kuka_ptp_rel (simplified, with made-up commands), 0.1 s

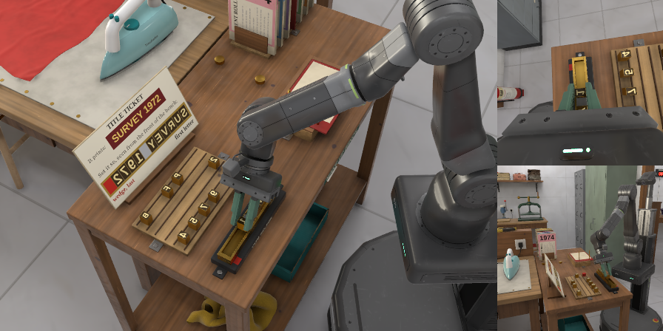R joints -3 30 91 38 51 102, 542 79 68, 21 49 -85, 85 -51 -9, 20. Torso joints 361. Base. Camera 533 725 1124, -1 -60 -80, -100 2 -1

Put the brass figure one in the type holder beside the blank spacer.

PTP_REL {A1 0.07, A2 0.19, A3 -0.12, A4 0.04, A5 -0.02, A6 -0.12}
GRIP(12.2)
